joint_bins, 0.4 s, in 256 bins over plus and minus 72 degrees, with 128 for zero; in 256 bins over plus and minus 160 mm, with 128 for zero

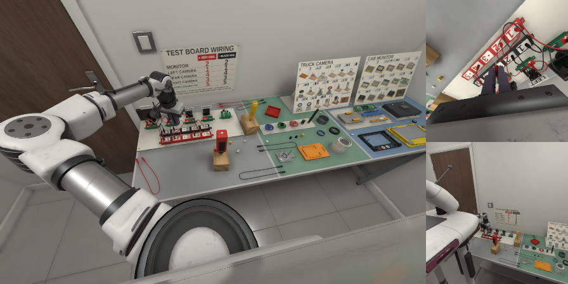R joints -55 105 101 96 -103 -71 -8, 790 60 145, 10 -6 -99, 52 86 0, 8. Torso joints 670. Base. Head -11 52. Camera 243 -15 654, 60 -12 -79, -20 -98 0

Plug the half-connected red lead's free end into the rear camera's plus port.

127 125 131 134 162 163 81 0 128 128 128 128 128 128
